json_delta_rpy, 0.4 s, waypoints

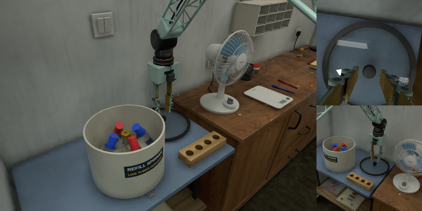R 948 -147 91, 0 0 -100, -1 -100 0, 52. Camera 262 418 658, 67 -53 -52, -62 -79 0

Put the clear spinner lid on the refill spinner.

{"arm": {"position": {"x": -2.2, "y": 0.3, "z": -44.9}}}
